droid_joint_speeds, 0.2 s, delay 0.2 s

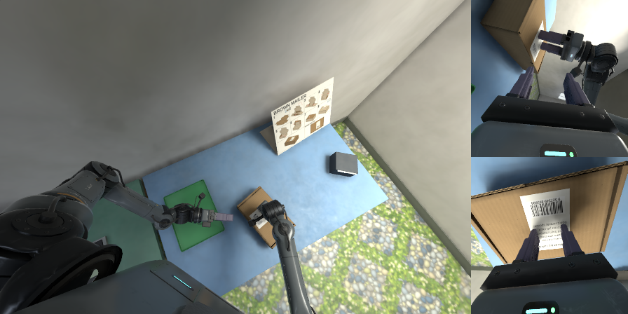R joints -2 8 -35 85 -16 -77 71, 334 -70 893, 3 -1 -100, 34 94 0, 44. L joints 18 43 -109 83 42 26 -53, 226 72 959, 42 -88 -21, 9 -19 98, 60. Torso joints 702. Base. Camera 209 28 1809, 31 18 -93, 49 -87 0

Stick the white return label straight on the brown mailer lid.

[-0.03, 0.00, 0.04, 0.08, -0.02, -0.06, -0.01, 0.53, 0.00, 0.00, 0.00, 0.00, 0.00, 0.00, 0.00, 0.36, -0.001, 0.000, 0.000, 0.00]
